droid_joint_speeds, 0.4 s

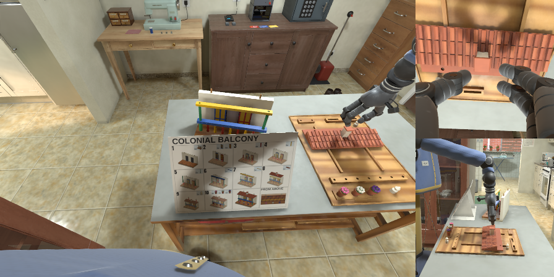R joints 108 39 -122 83 -65 14 19, 918 -349 921, 11 6 -99, -43 90 1, 42, tips 0 -33 177, 15 31 178, -15 32 178. Torso joints 670. Base. Camera 130 23 1482, 60 25 -76, 38 -93 -1

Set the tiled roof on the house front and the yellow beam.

[-0.06, 0.01, 0.00, -0.02, 0.05, -0.05, 0.00, 0.73, 0.000, 0.000, 0.000, 0.000, 0.000, 0.000, 0.000, 0.000, 0.000, 0.000, 0.000, 0.000, 0.000]
